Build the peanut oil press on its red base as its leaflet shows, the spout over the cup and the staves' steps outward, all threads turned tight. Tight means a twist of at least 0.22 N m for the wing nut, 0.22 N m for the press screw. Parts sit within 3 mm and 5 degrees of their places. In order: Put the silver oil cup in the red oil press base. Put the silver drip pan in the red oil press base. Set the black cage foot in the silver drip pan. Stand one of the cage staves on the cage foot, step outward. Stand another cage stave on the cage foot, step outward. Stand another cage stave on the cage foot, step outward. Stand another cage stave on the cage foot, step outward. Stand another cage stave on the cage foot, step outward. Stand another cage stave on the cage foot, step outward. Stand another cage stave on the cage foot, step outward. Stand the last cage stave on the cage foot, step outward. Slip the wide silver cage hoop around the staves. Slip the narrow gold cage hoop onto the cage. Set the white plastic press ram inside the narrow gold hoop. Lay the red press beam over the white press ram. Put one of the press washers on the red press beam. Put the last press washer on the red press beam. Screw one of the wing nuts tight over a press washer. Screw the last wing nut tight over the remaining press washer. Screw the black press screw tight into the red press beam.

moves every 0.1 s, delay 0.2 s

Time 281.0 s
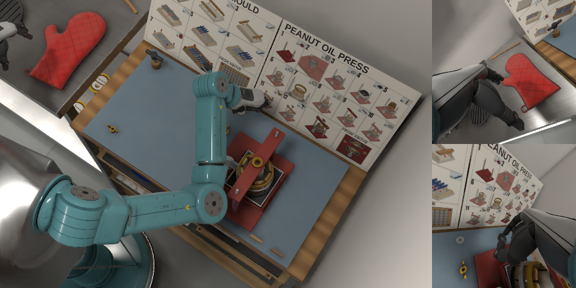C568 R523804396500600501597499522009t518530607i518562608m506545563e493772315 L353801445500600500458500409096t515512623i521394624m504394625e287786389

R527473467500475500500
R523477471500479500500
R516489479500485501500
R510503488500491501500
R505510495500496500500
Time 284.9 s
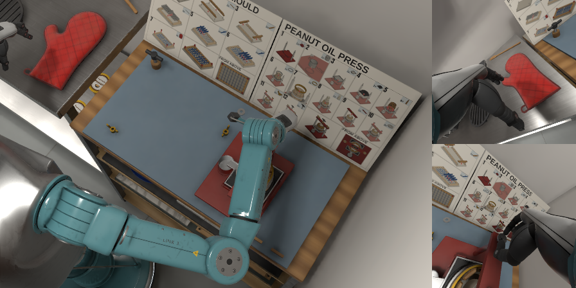C568 R537796376496600503576501565009t518530607i518563608m506545562e500758289 L353801445500600500458500409096t515512623i521394624m504394625e287786389

R501501501t499503497
R500501501
R499501500
hold
hold
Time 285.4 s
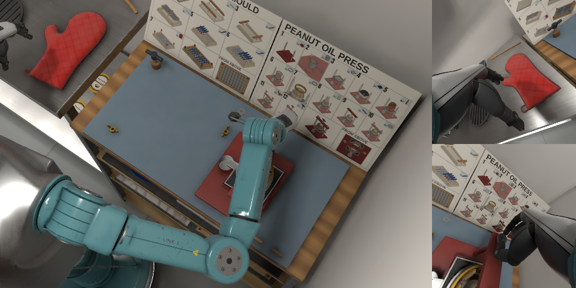C568 R537796376496600503576501565009t517530607i518563608m506545562e500758289 L353801445500600500458500409096t515512623i521394624m504394625e287786389

hold
R500501500
R500503500
R500505500
R500505500
R500505500
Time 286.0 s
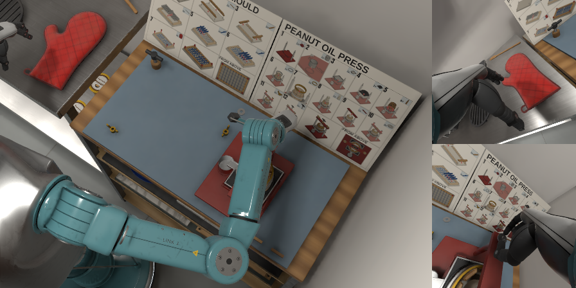C568 R537797376496600503576501565009t517530607i518563608m506545562e500759289 L353801445500600500458500409096t515512623i521394624m504394625e287786389

R500505500
R500504500
hold
hold
Rt499502498i501496498
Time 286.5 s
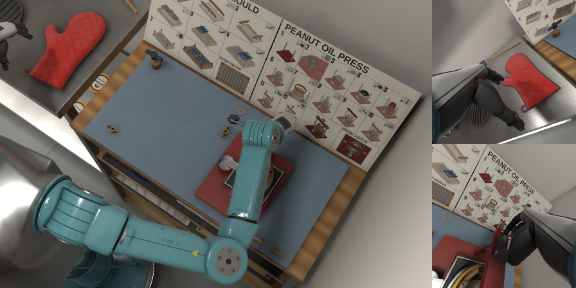C568 R537799376496600503576501565009t517530607i518563608m506545562e499759289 L353801445500600500458500409096t515512623i521394624m504394625e287786389

R500499500t500501500i500499500
Rt500499500i500501500
R500498500t500498500
R500497500t500497501i500503500
R500494501t499493501i499507500m500499505
R499486501i499507500m500499506
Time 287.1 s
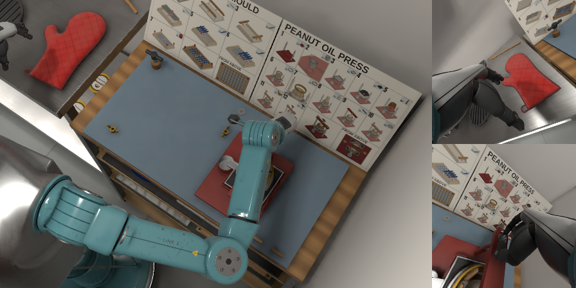C568 R537798376496600503576501565011t517528607i518564608m506545562e499759289 L353801445500600500458500409096t515512623i521394624m504394625e287786389

R499480502500499500500m500500506
R497485507500496500500t500499499m500500506
R494497513500493500500m500500506
R490515522500489499500
R487530528500485499500
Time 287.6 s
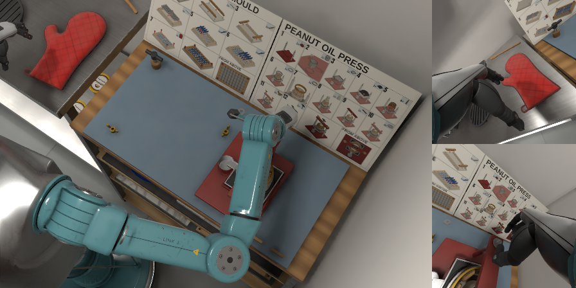C568 R536792378496600503573501568020t516522607i517571608m506544571e500758292 L353801445500600500458500409096t515512623i521394624m504394625e287786389

R484539531499483499500
R483541533500482499500
R483541534500482499500
R484541534500482499500
R484541534500482499500
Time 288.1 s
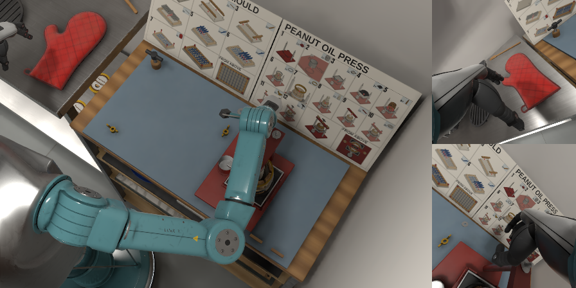C568 R529809393497600501551501586020t517523607i517571608m506544574e496769305 L353801445500600500458500409096t515512623i521394624m504394625e287786390

R483542533501482498500
R483542533501482498500
R484540531501483499500
R488534525500486499500
R492527516500491499500
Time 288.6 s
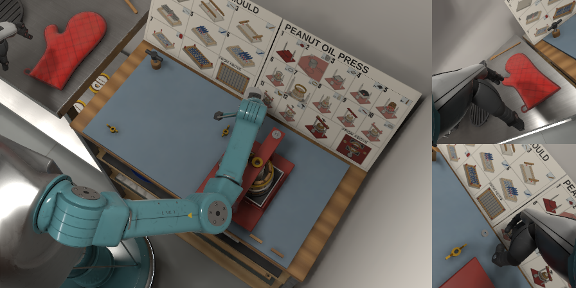C568 R520831411499600500520500598020t517523607i517571608m506544574e488775324 L353801445500600500458500409096t515512623i521394624m504394625e287786390

R496517508500496499500
R499509502
R500503500
hold
hold
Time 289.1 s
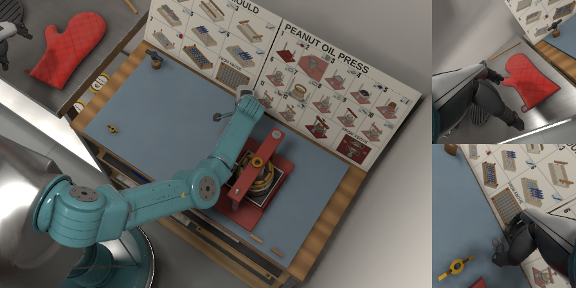C568 R517842417500600500508500600020t517523607i517571608m506544574e484776333 L353801445500600500458500409096t515512623i521394624m504394625e287786390

hold
hold
R501501500501499500500
R501503499
R501505499
R501505500
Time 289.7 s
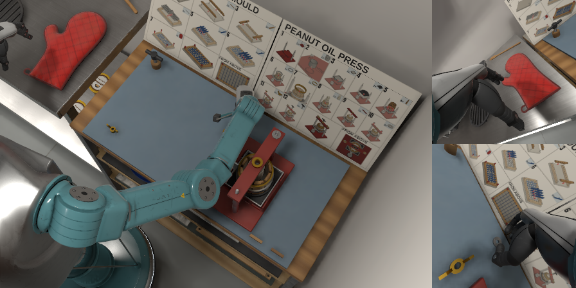C568 R517842417500600501508499600020t517523607i517571608m506544574e484776332 L353801445500600500458500409096t515512623i521394624m504394625e287786389

R500504501
R500505500
R500505500
R500505500
R500505500
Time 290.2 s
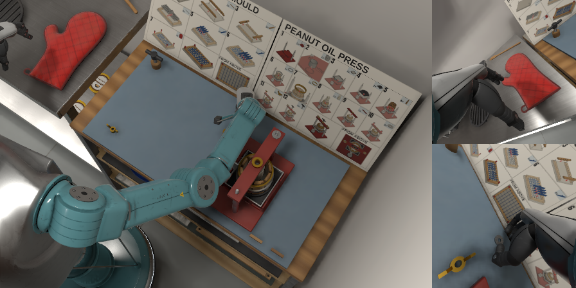C568 R517845417500600501508499600020t517523607i517571608m506544574e483776334 L353801445500600500458500409096t515512623i521394624m504394625e287786389

R500505500
R500504500
R500504500
R500504500
hold
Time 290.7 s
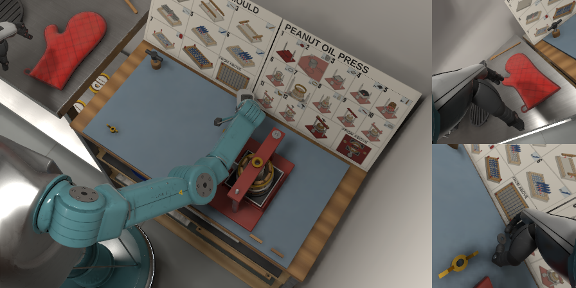C568 R517847417500600501508499600020t517523607i517571608m506544574e482776335 L353801445500600500458500409096t515512623i521394624m504394625e287786389

R500500500i500501500
hold
hold
hold
hold
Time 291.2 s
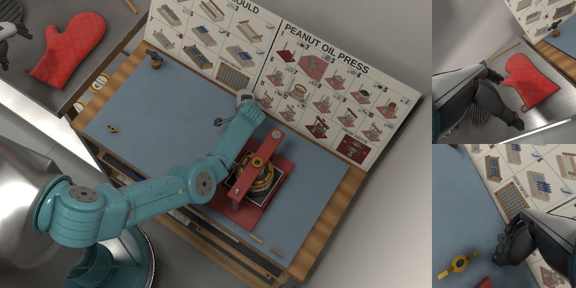C568 R517847417500600501508499600020t517523606i517571607m506544574e482776336 L353801445500600500458500409096t515512623i521394624m504394625e287786389

hold
Rt500505500i500496500
Rt501505500
Ri501495500
Ri501495501
Rt500501500
Rt500501500i500495500
Rt500503500i500495500
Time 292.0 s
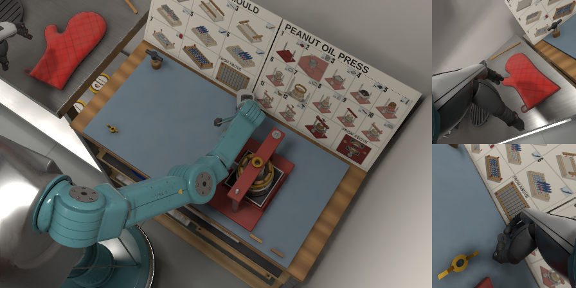C568 R517847417500600501508499600011t517528606i518565608m506544574e482776336 L353801445500600500458500409096t515512623i521394624m504394625e287786389

Rt500503500i500495500
Rt500500499i500499499
Rt500503498i500497498m500500498
R500500499i501497498m500500497
R499495500t501504498i501496498m500500497
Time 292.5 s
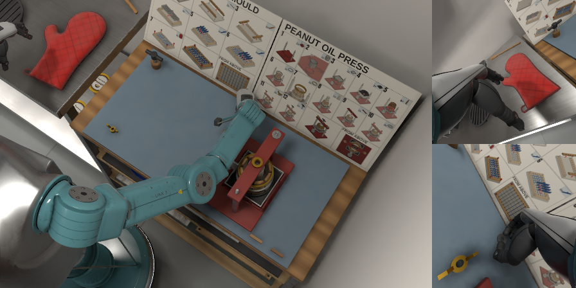C568 R518847417500600501508499600010t517528606i518562608m506544574e482776336 L353801445500600500458500409096t515512623i521394624m504394625e287786389

R500489500t500504498i501494498m500500497
R500481499t500504498m500500497
R498472495500499500500t499505498i501493497m500500497
R495461488500497500500
R491458478500496500500m500500497
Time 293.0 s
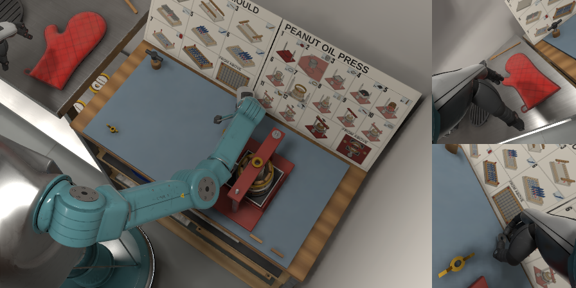C568 R517839416500600501507499600009t518529607i518563608m507544569e485776330 L353801445500600500458500409096t515512623i521394624m504394625e287786389

R487463467500494500500
R483469459500492501500
R482471456500491501500m500500497
R483472456499491501500
R486473455499491501500
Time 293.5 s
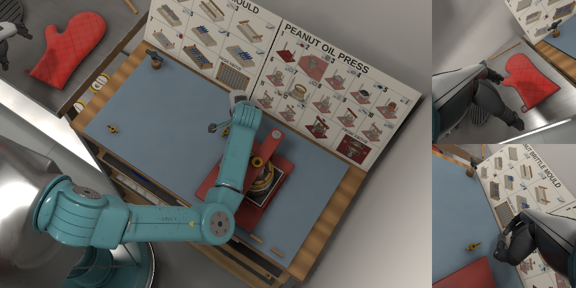C568 R510820399501600501496499600009t518529607i518563608m507544565e494772306 L353801445500600500458500409096t515512623i521394624m504394625e287786389

R489473454500491501500m500501499
R493472453500491501500
R496474457499492501500e511446461
R498480468499493501500e510442474
R499485478500494502500e510434489
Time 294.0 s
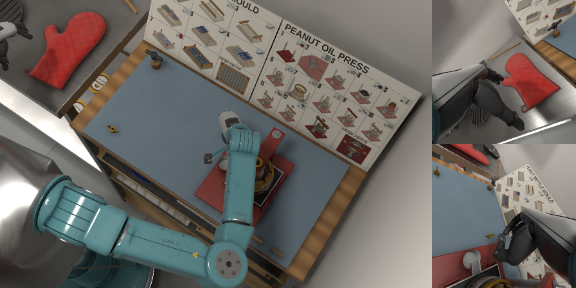C568 R505806375501600501480500598009t518529607i518563608m507545563e500752281 L353801445500600500458500409096t515512623i521394624m504394625e287786389

R499488482500495502500e509418504
R501488481500497501500e503426509
R506484474500496500500e494446499
R509478464500494500500t500506497i501493497e486459483
R509475456500493500500
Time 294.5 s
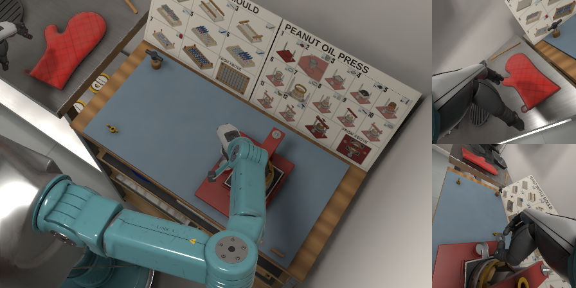C568 R505799363500600500471500596008t517530607i518562608m507545563e502716280 L353801445500600500458500409096t515512623i521394624m504394625e287786389

R509473454500492500500
R508478458499492501500
R507486466499493501500e486495479
R506500475499495501500e493504486
R504514485499496500500
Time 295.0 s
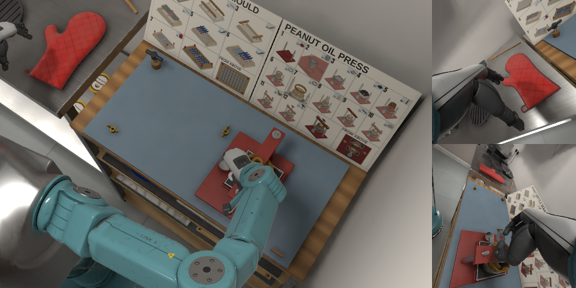C568 R510787342500600501460499591008t517530607i518562608m507545563e492704267 L353801445500600500458500409096t515512623i521394624m504394625e287786389

R501518493t500504498i501493497
R500513498t500503498i501495498
R500506500t500502498m500500502
Rm500500503
hold
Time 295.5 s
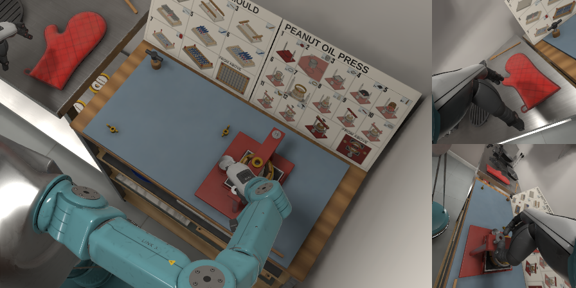C568 R511793338500600500456500590008t517530607i518562609m507545563e493707266 L353801445500600500458500409096t515512623i521394624m504394625e287786389

R500500500m500499502
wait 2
R501500500500500502500
R502501501499500505500
R503502502499500506500
R502502502499500506500
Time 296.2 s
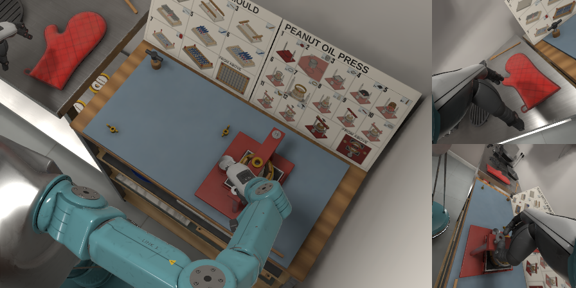C568 R511793337498600500456499590008t517530607i518562609m507544566e494709266 L353801445500600500458500409096t515512623i521394624m504394625e287786389

R502502501499500505500
hold
R500502500
R500503500
R500504500
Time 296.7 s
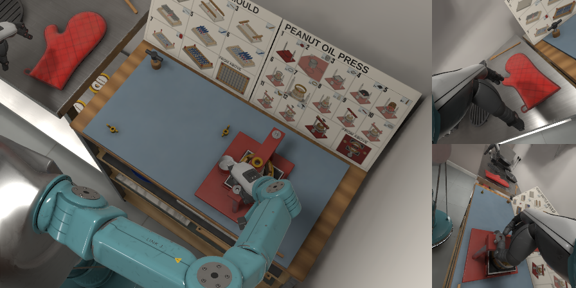C568 R511794338490599498457497590008t517530607i518562609m507544566e496712268 L353801445500600500458500409096t515512623i521394624m504394625e287786389

R500505500
R500505500
R500505500
R500505500
R500505500
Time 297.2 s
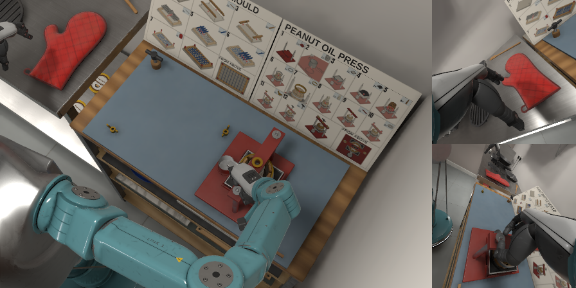C568 R511796338490600498457497590008t517530607i518562609m507544566e496713268 L353801445500600500458500409096t515512623i521394624m504394625e287786389

R500505500
R500505500
R500504500
hold
R500500500
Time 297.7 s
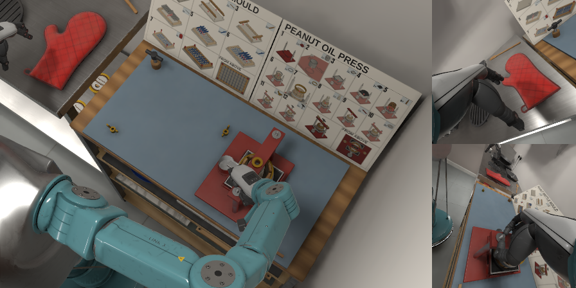C568 R511799338490600498457497590008t517530607i518562609m507544566e497714269 L353801445500600500458500409096t515512623i521394624m504394625e287786389

hold
hold
Ri501495497m500501499
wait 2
R500499500t500501499i501497499
Rt499500500i500500501m500499501
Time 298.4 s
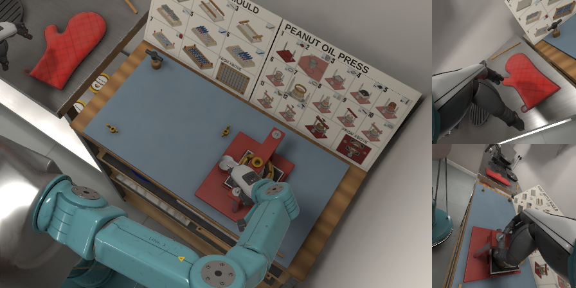C568 R511799338490600498457497590008t518530607i518562608m507545566e497714269 L353801445500600500458500409096t515512623i521394624m504394625e287786389

R500499500t500499500i500501500
R500498500t500498500i500502500
R500496500t500496500i499504499m500500501
R500494500t500492501i499508499m500500504
R500491500t500495500m500500506
